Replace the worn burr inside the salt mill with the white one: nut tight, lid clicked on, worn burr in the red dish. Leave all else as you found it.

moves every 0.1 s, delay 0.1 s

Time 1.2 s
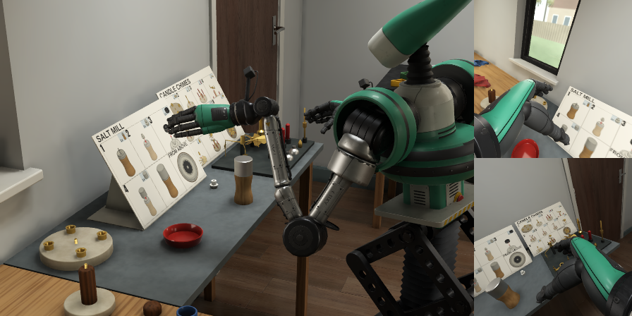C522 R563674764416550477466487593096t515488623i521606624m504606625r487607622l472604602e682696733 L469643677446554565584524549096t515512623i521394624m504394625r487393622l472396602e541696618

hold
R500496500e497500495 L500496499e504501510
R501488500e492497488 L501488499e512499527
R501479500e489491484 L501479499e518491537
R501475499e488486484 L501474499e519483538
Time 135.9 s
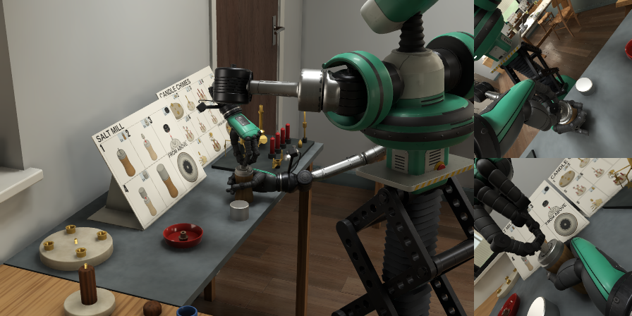C522 R497710723419510442442496581000t515536621i520558623m505540615r488550619l472595607e627680744 L503691729501600501431500573018t516470624i524438626m506436624r490458556l478458551e497617673

hold
hold
L500499500500499500500t499485495m499506498r500499500
L501499500500496500500t500493498i499504499m500503499
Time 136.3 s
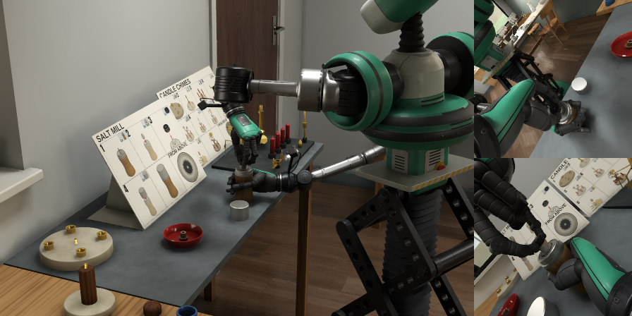C522 R497710723419510442442496581000t515536621i520558623m505540615r488550619l472595607e627680744 L503691729500600500439500579018t516469624i524437626m506436624r490458556l478458551e498617674

L501500499500490500500t500501500i500499500m501500500r500501500
L501500499500474501500m501499500r500501500e496501486
L500500500500457501500t500501500i500498500m500499500
L500500500500450500500t501501500i500498500m500498500e494502468
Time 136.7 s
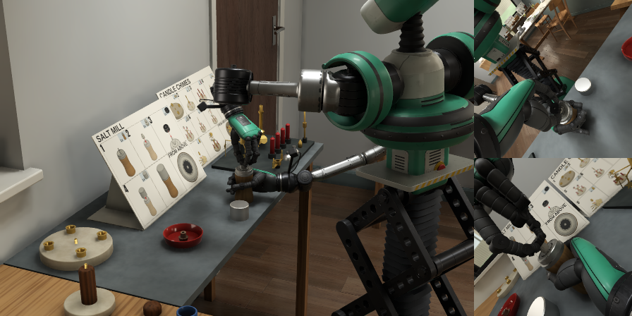C522 R497710723419510442442495581000t515536621i520558623m505540615r488550619l472595607e628680744 L503691729500600500425500566022t515472624i524436626m507434625r490458556l478458551e497618671

L500499499500448500500t501503500i500497500m500496500
L500499499500448500500t501505500i500494500m500496500r500502502l501502502e498498455
L500499499501448500500t500505500r500501506l500502505
L500499499501448500500t500502500i499498499l500501504
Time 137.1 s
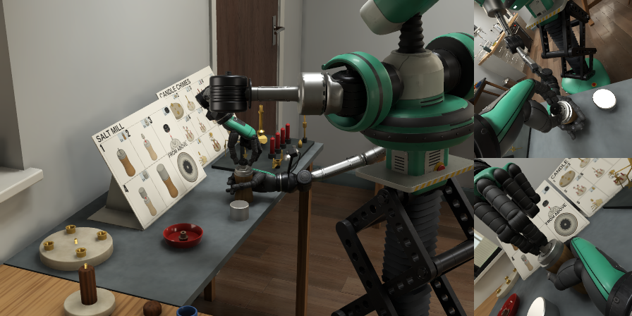C522 R497710723419510442442495581000t515536621i520558623m505540615r488550619l472595607e628680744 L503691729499600499400499496029t516475624i524432626m507431625r490459557l479459552e495618656

Ri500485495m500497498l501502499 L501500499501448500500r500500503l500501503
L501499499501449501500r500500502l500500502
L500499499500450501500r500500502
L500499500501454501500r500500502l501500502
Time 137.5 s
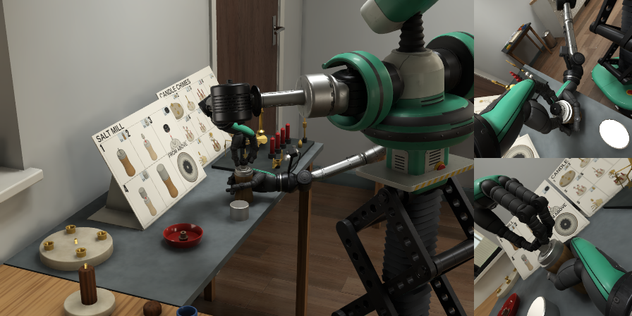C522 R497710723419510442442495581000t515536621i521558623m505540615r488550619l473596607e627680744 L503691729500600499431499428033t515477624i523430625m507430625r490460562l478461556e497618636

L501499500501458501500r500500502
L501499500501461501500r500500502l500500502
L501499500501463501500
L501499500501463500500l500500501
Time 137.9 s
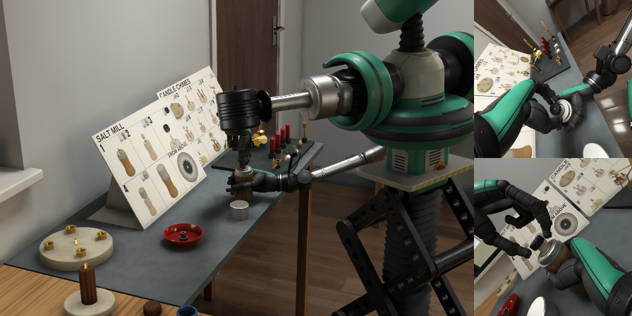C522 R497710723419510442442495581000t515536621i521558623m505540615r488550619l473596606e627680744 L503691729500600499488499401033t515477624i523430625m507430625r490460565l479461559e501619625

L501499500500461500500
L500499501500458501500
L500499501500455501500
L500499501501451501500e488500534
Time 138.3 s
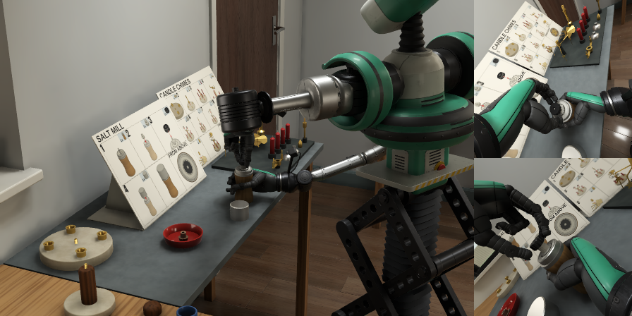C522 R497710723419510442442495581000t515536621i521558623m505540615r488550619l473596606e627680744 L503691728501600499544499410033t515477624i523430625m507430625r490459566l479461560e501619626

L501499501500449501500
L500499500499448501500
L501500500499448500500e492500557
Ri499486495l499502499 L501500500499448500500e496497557
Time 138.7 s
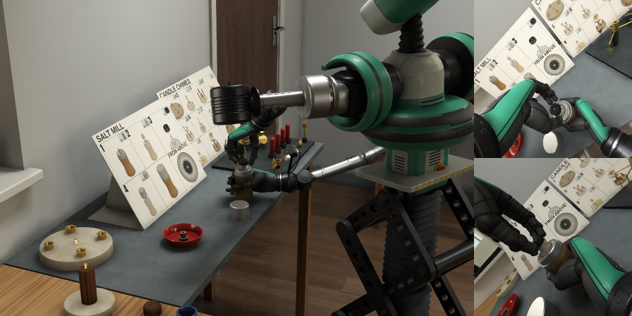C522 R497710723419510442442495581000t515536621i521558623m505540615r488550619l473596606e628680744 L503691729501600501593500463033t515477624i523430625m507430625r490459566l479461560e496620642

L500499500498451500500
L501499500498460500500
L501500499498471500500
L501500499499485500500
